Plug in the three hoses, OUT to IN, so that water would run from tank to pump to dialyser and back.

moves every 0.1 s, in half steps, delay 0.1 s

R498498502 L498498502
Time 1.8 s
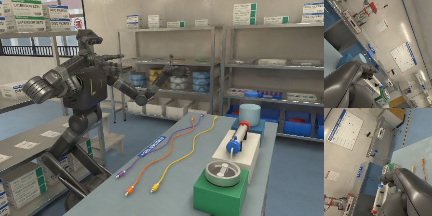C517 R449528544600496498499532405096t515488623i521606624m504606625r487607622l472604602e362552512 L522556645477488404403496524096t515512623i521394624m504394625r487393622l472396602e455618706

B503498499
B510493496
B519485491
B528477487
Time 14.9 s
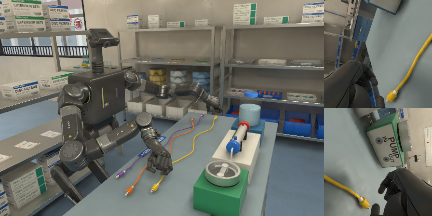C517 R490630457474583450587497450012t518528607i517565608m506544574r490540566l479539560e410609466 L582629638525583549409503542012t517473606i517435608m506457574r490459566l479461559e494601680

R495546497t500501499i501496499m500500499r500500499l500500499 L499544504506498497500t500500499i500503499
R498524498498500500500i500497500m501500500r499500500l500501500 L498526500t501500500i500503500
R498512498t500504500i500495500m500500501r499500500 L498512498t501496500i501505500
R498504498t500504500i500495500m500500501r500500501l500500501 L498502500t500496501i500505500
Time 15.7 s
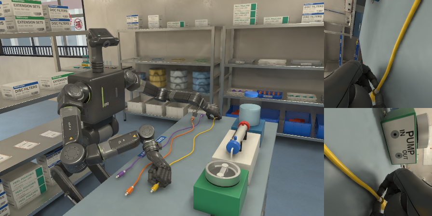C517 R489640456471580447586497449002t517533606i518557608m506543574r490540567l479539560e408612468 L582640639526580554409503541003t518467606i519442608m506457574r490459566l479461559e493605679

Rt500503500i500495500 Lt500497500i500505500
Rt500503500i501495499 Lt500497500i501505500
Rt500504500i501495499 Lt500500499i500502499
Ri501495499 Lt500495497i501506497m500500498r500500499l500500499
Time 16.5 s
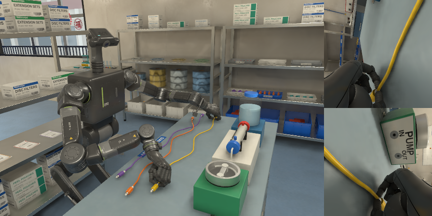C517 R489640457472580447586497449000t518537607i519553609m506543574r490540566l478539560e409612468 L582640639527580554409503540000t519464606i522448607m506456571r490460563l479461557e493605679

Rm500500497r500500497 Lm500500497l500500498
Rm500500497r500500497l501500497 Lm500500497r500500497l500500498
Rm500500497r500500497 Lm500500497r499500497l500500498
Rm500500497 Lm500500497l500499498
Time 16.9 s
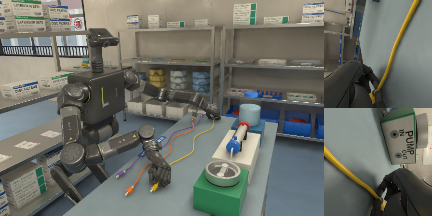C517 R489640456472580447586497449000t518538606i520553608m506544571r490540563l479539557e408612468 L582640639527580554409503541000t518464606i520448607m506456568r491460560l479460555e493605679

Rm500500497r500500497l500500498 Lm500500497r500499497l500499498
Rm500500497l500500498 Lr500499498l500499498
Rm500500497r500501497l500500498 Lm500499498
Rm500500497l500501498 Lr500499499l500499499
Lm500499499
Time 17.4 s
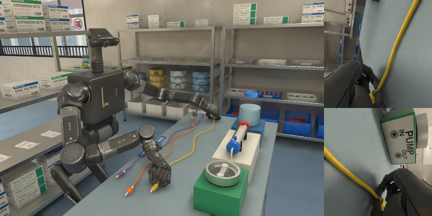C517 R489640456472580447586497449000t518538606i520553608m506544565r490540558l479539553e408612468 L582640639527580554409503541000t518464606i520448607m506456563r490459557l478459551e493605679

Rm500501498r500501499 Lr500499499
Rl500501499 Lr499498499
Rm500501499r499501499
Rr499501499l500501499
Rr499501499
Rr500502499l500501500
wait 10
R498482500 L498480502
R500460500500498500500 L498458498500502500500
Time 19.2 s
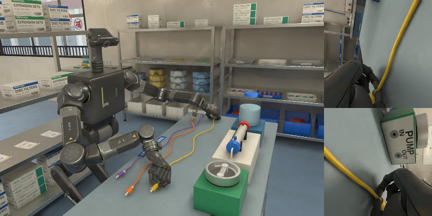C517 R489640456472580447586497449000t518538606i520553608m506545563r490543556l478542551e408612468 L582640639527580554409503541000t518464606i520448607m506455563r490457556l478458551e493605679

R504432499498492498500t500508496i500491495 L498432488500508498500t500492496i500508495
R508424503500480498500t500505498i500494497 L494422473500518500500t500495498i500505497
R517434504500464500500t499504498i498495497 L488434447500536500500t500496498i501505498
R525458504500448502500 L485456423500552502500
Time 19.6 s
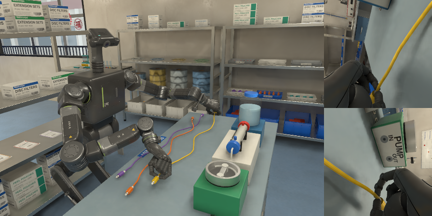C517 R491630457475580445589496454000t519537606i523552608m506545563r490543556l478542551e409609466 L582630637530580552411503546000t518464606i519447608m506455563r490457556l478458551e494602680

R529476504498440502500t500505498 L483476412500560502500r500500501
R531482504500438500500t500506497i501494496 L485480409500562502500t500494498i501506497
R531482506500436500500t500507497i501493496 L484482407500564500500t500493497i501507496
R531484504500438500500t501508496i502492495e468466476 L485482409500564500500t500492496r500500499
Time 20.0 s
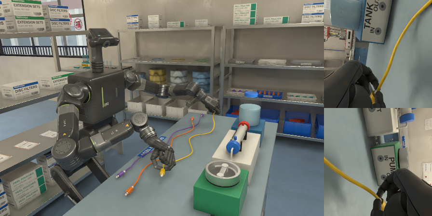C517 R497623457496579439600498491000t518537606i519552608m506545563r490543556l478542551e404604462 L580624620546580538435501576000t518464606i519448608m506455563r490457556l478458551e496599680

R533484503500436500500t501509495i502491494 L485484409500564502500t501491496i502508495
R533484501500436500500t501510495i502490494 L487482411500564502500t501490495i502509494
R533484501500436502500 L489484411500564502500i501510494
R533484501500438502500 L489482409500564502500
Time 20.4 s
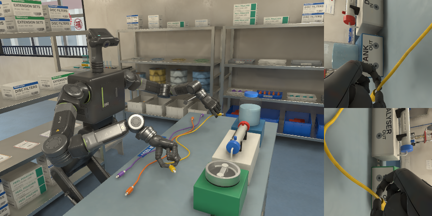C517 R505621458522579443594499534000t518538606i520552608m506545563r490543556l478542551e399597458 L578621601557580516473500596000t519464606i523448608m506455563r490457556l478458551e499598676

R533484501500438500500 L489484411500564502500
R532484499500438500500 L489482413500562502500
R530482500500442500500 L490484419500558500500
R529484502500448500500 L491484426500552500500
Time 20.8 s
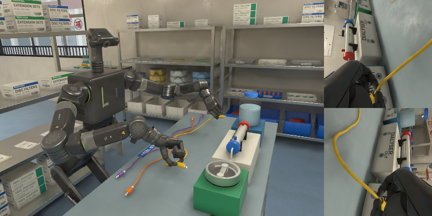C517 R513618458542579456572500569000t518538606i519552608m506545563r490543556l478542551e401593456 L576618582557581491516500599000t518464606i519448608m506455563r490457556l478458551e506598666

R520488501500462500500 L492490447500538500500
R512490502500474500500 L495492466500526500500
R505494503500486500500t501508496i502492495 L496494486t501492496i502508495
Rt500505498i501495497 L497496496t500495498i501506497
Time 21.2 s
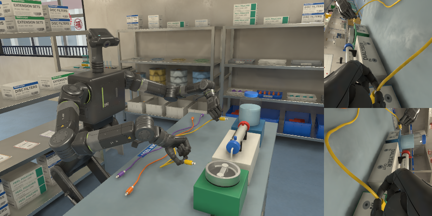C517 R518616459553580471549500587000t518538606i519552608m506545563r490543556l478542551e409592457 L574616569552581475544500590000t518464606i519448608m506455563r490457556l478458551e511597654

Rt500504498i501496498 Lt500496498i501505497
hold
Rm500500501r500500501 Li501505497
Ri500495497 Lt500495498m500500501r500500501
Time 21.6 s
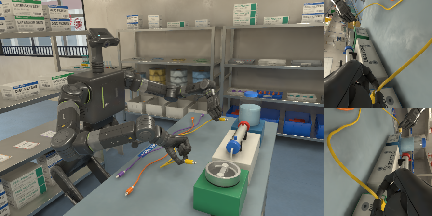C517 R518616459553580471548500588000t518538606i520552608m506545563r490543556l478542551e409592458 L574616569552581474545500590000t518464606i519447608m506455563r490457556l478458551e511597654

hold
R498498502 L498498502
hold
hold
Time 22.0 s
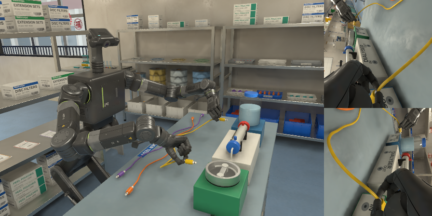C517 R518616459553580471548500588000t518538606i519552608m506545563r490543557l478542551e409592458 L574616569552581475544500590000t518464606i519447608m506455564r490457557l478458551e511597654

L498498502
hold
hold
Ll500500501
hold
hold
hold
Ll501500500
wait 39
R500510502500500502500 L502512498
R505526503503500504500 L503528493500500502500
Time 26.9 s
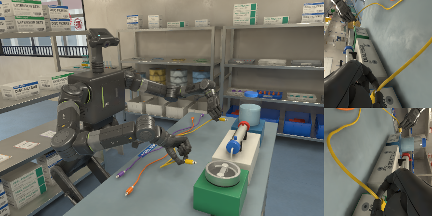C517 R518616459553580471548500588000t518538606i519552608m506545563r490543557l478542551e409592458 L574616569552581474544500590000t518464606i519447608m506455564r490457557l478458552e511597654

R511550504503498508500 L506550489
R514564502505498507500 L510562484500498502500
R518566501503498508500 L514566484500496502500
R520556497503500508500 L516558484500496502500
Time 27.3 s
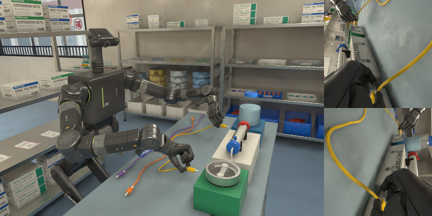C517 R521628460549583474547500588000t518538606i519552608m506545563r490543557l478542551e413596461 L577628566551582475543500590000t518464606i519447608m506455564r490457557l478458552e510601650

R519536495 L514538488
R515518494 L515518490
R508504497 L507502495500500500500
L502498498
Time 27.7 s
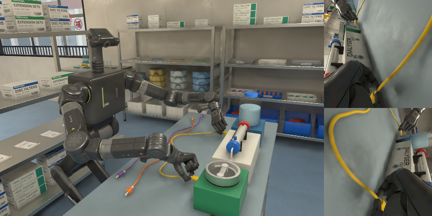C517 R524634459547584475547500588000t518538606i519552608m506545563r490543557l478542551e417597463 L580634564551583476543500591000t518464606i519447608m506455564r490457557l478458552e510603646

hold
hold
hold
R500498500500500498500 L498498500497498492500
R502498498 L496498501494494487500
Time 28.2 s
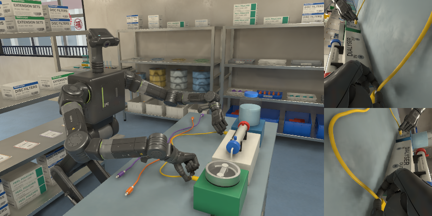C517 R524634459547584474547500588000t518538606i519552608m506545563r490543557l478542551e418597463 L580634564551583476543500590000t518464606i519447608m506455564r490457557l478458552e510602645

R502498498500500498500
R504496497 L498498502
R506496497 L502498500498500498500
R506498497 L504498497
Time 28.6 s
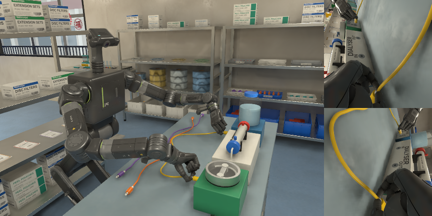C517 R526634458548584474547500588000t518538606i519552608m506545563r490543557l478542551e419597463 L580634564556579475540500592000t518464606i519447608m506455564r490457557l478458552e509605648

R506498499 L504496497
R506498499 L506496497
R508496497 L506496497
R507498495t500505497i501494497 L506498497
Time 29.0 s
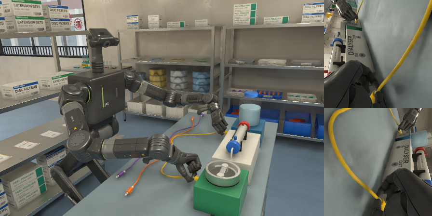C517 R527634457548584475547500588000t518538606i519552608m506545563r490543557l478542551e420597464 L581634564556579475540501591000t518464606i519447608m506455564r490457557l478458552e509604647

Rt500506497r500500499 L509498495t500494498i501506497r500500499
Rt500508497i501493496m500500499 L511498494t500493497i501507496m500500499
Rt500509496i501492495 Lt500492496l500500499
Rt500509496i502491495 Lt501491496i502508495
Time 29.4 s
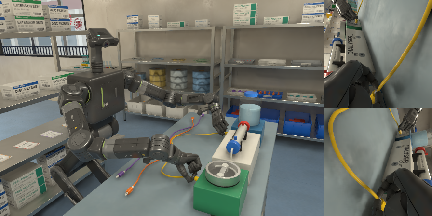C517 R527634457548584475547500588000t519538606i520552608m506545563r490543556l478542551e421597464 L582634563556579475540501591000t518464606i519448608m506455563r490457556l478458551e510604645

Rt500509496 Lt501490495i502509494
R504496497
hold
R506496497 L504498499
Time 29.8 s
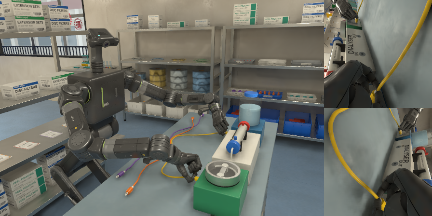C517 R527634457548584475547500588000t519538606i519551607m506545563r490543556l478542551e421597464 L582634563556579475540501592000t518464606i520448607m506455563r490457556l478458551e510604645

R509496495 L508498497
R511496492 L510498497
R511498494 L512496496
R513496492 L516496496
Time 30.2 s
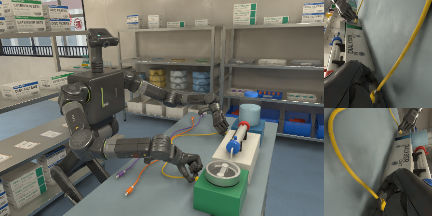C517 R528634457548584475547500588000t519538606i519551607m506545563r490543556l478542551e422597465 L582634563556579475541501591000t518464605i519448607m506455563r490457556l478458551e510604644

R515498490 L517496493
R517498489t500509496 L519496493
R518498487 L521496493
R520498487 L525496492
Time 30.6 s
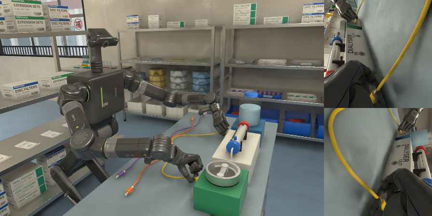C517 R528634457548584475546500589000t519538605i519551607m506545563r490543556l478542551e424597466 L583634562556579474541501591000t519464605i519448607m506455563r490457556l478458551e510604643

R522498487 L527498490
R524498486
L519500493
hold
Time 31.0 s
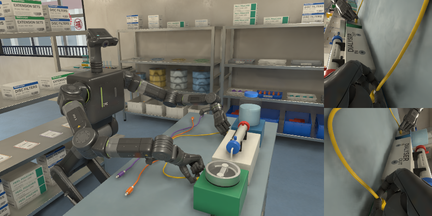C517 R529634456548584475546500589000t519539604i519551606m506545562r490543556l478542551e426596467 L584634562556579474541501591000t519464604i520448606m506455563r490457556l478458551e511603641

hold
R511498490 L513498494
R505498495500500500500 L508498497500500500500i501508497
R504498497t499504498i500497498m500500502r500499502l500499501 L504498499t500494499i501504499m500500503r500501502l500501501
R500498500t499497500i499506500m500499508r500500504l501499503 L500498500t499501501i498495501m500501506r500504504l501502505
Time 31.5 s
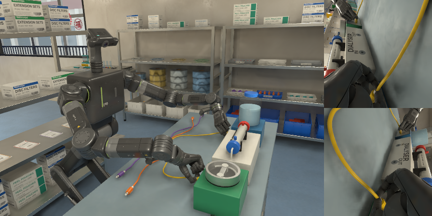C517 R529634456548584475547500589000t519539605i519551606m506545562r490543556l478542551e425596466 L584634562556579474541501591000t519464604i520448606m506455563r490457556l478458551e511603642

R500496500t498491503i498512501m500499507r500498507l501498507 L498496500t499506502i497489501m500501510r500502508
R498492500t498490502i498513501m500499509l501498506 L496494501t499507502i497488501m500501508r500501507l501501507
R492478503t498491502i499509501 L492480503t499506502i498490501m500500506r500500505
R481462509500502500500i499503501r500500502l500499502 L481464511500496500500i499496500
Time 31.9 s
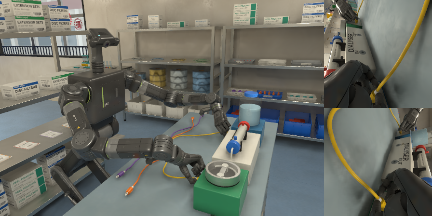C517 R530634456548584475547500589008t517530606i518563607m507543572r490541563l479539557e424596465 L584634562556579474541501591008t518470606i518437608m506457573r490460564l479461557e511603643

R454448519502514500500t500499500r500500502l500500502e445488468 L461450524500484502500t499500500i500499500r500500502
R429450529504528501500t500501500i500499500e417488458 L440450535499468504500t500499499i500501500r500500501
R413464525505544503500r500500502 L437460550499454506500e476494586
R411478515506554501500r500499501 L442476561497446508500t500499500i500501500
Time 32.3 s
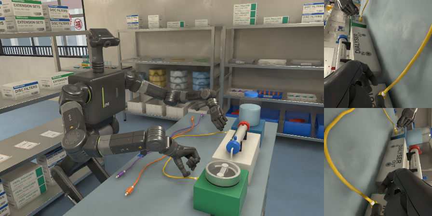C517 R522626459545584471555499584011t517528606i517565608m507543574r490541565l478539559e414594460 L578626566557580480531501595010t517471607i518435608m506457574r490460566l479461559e509603652

R414490507508558501500 L456488569497442508500
R415496500508562501500 L464496572497440510500
R415498496508564503500 L467498576497438510500
R416496494508564503500 L469498577497438510500
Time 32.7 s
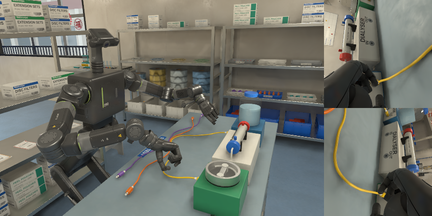C517 R504623460531586459582497557010t517529606i518564608m507543574r490540566l478539560e395592455 L568623580556583502493503600009t517470607i518435608m506457574r490460566l479461559e503602667

R416496494507564503500 L469498577497438508500
R416498494507564503500 L469498577497438508500
R416498494506564501500 L467498578497438510500
R418498492506562501500 L469498579499438510500
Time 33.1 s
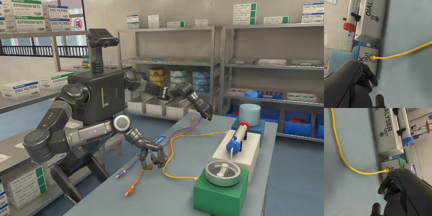C517 R484623459508589454599497511010t517529606i518564608m507543574r490540566l478539560e382590454 L561623598544586524448503585009t517470607i518435608m506457574r490460566l479461559e497602677

R422498491507558503500 L471498579499436510500
R432498492507552503500 L471500579499438510500
R451500495505540503500 L471500579499438510500
R467500497502526502500 L471500579499440510500
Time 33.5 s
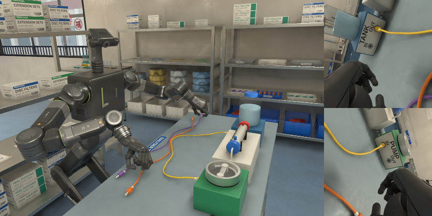C517 R470623458493590458597497477010t517529606i518564608m507543574r490540566l478539560e378589454 L556623613528589536420500560009t517470607i518435608m506457574r490460566l479461559e495601680

R484500498502512502500 L474498573499444508500
L477500564499452508500
R498500500500502502500 L483500549499462508500
R500498500 L489500532501474506500
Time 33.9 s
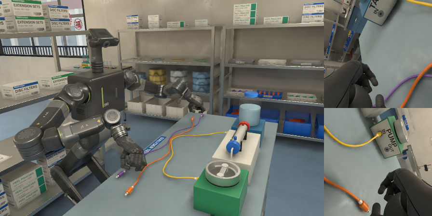C517 R466623458487591460594498466010t517529606i518564608m507543574r490540566l478539560e377589454 L549623629506590542403496523009t517470607i518435608m506457574r490460566l479461559e492600684

hold
L499498504
L500498500500500500500
hold
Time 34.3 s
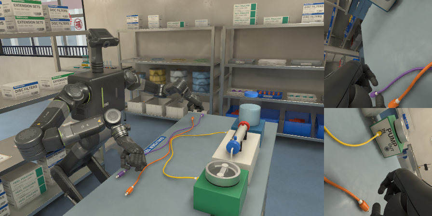C517 R466623457486591460594499465010t517529606i518564608m507543574r490540566l478539560e378589454 L548623632501590543401494515009t517470607i518435608m506457574r490460566l479461559e493600683

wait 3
R500500500 L500500500
hold
L500500500
hold
hold
R499508496496502503500 L497506505504500499500
R499518492490506503500 L493518509510500499500
R498532488485510506500 L486532516518498497500
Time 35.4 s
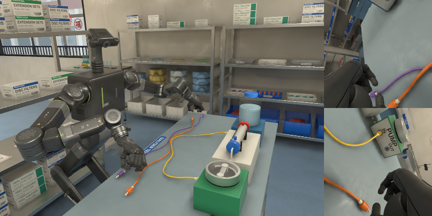C517 R466624457486590459594499465010t517529606i518564608m507543574r490540566l478539560e378589454 L548624632501590543401494515009t517470607i518435608m506457574r490460566l479461559e492600684

R498542486479512509500 L483542521524498497500
R496550486477512509500 L485552520524498497500
R496554488481512507500 L486554518520498499500
R499550490486508504500 L492548511514500500500
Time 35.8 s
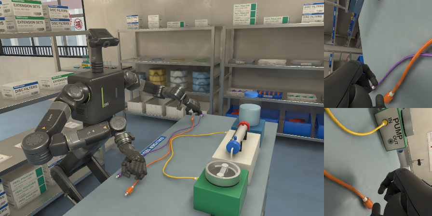C517 R465631454478584450591499458010t517529606i518564608m507543574r490540566l478539560e382595456 L546632636502583556401494513009t517470607i518435608m506457574r490460566l479461559e491601684

R499538494494504503500t500502500i500497500 L495536507506500499500t500498500i500503500
R500524498t501505500i501495500 L498522502t500496500i500505500
R498512500 L500510500
R500504502i500495500 L500504500t500497500i501505500
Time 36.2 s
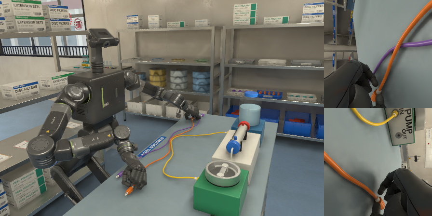C517 R465640453474580446589499455005t517532606i518561608m507543574r490540566l478539560e384599458 L544640638503580560401494512005t517468607i518439608m506457574r490460566l479461559e489604684

R500502500t500502500i500495500 L498504500t500498500i501505500
R500502500i501495500 Lt500498500i501505500
Rt500502500i501495500 Lt500498500i500505500
Rt500503500i501495500 Lt500497500i500505500
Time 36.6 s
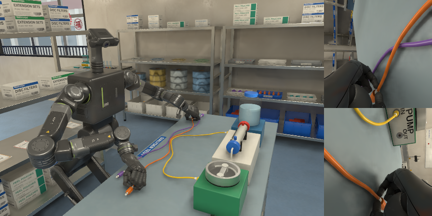C517 R465640453474580446589499455000t518535606i519556608m507543574r490540566l478539560e384600458 L544640638503580560401494512000t517465607i519444608m506457574r490460566l479461559e489604684

Rt500503500i500495500 L500504500i500505500
Rt500504500 Lt500497499i501505499
Ri501495499 Lt500496499i501505499
R498504500t500501499i501498499 Lt500498499i500502499
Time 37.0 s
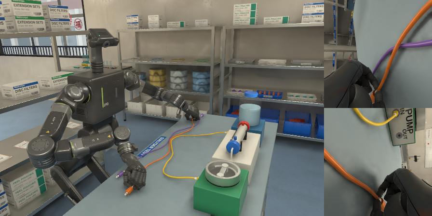C517 R465640453474580446589498455000t518536607i519553609m507543574r490540566l478539560e384600458 L545640638503580560401495512000t517464607i519446608m506457574r490460566l479461559e489604684

R498494500t500505496i501494496m500500499r500500498l501500498 L498494500t501495497i501506497m500500498r500500498l500500499
R500476500t501509495i502490494m500500497r500500497 L498476498t501491495i502509495m500500497r500500497l500500497
R506448499500496500500t501511494i502490493l501500497 L501450494500502500500t501490494i502510494m500500497
R512426496500488498500t500507496i501493496m500500497r500500497l501500497e502466488 L502430484500508500500t500493496i500507496m500500497r500500497
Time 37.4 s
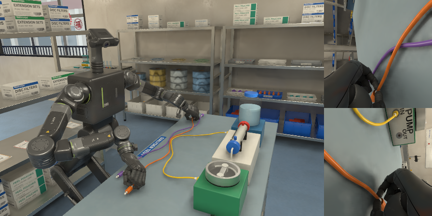C517 R465637453474580446589499455000t518537606i519552608m507543572r490540564l479539558e384598457 L544638638502580560401494512000t518463607i521447608m506456572r490460564l479460557e490603684

R521428495500474500500t500505498i501495498m500500497r500500497 L502432461498520500500t499495497i498505497m500500497r500500497l501499498
R537444491500458500500m500500497r500500497l500500498 L505446426498538500500m500500497l501499498
R549466489500446500500m500500497r500500497l500500498 L506466402498550500500m500500497r500500497l501499498
R554478484500440500500t500506497i501494497m500500497l500500498 L506478388498556500500m500500497l500500498
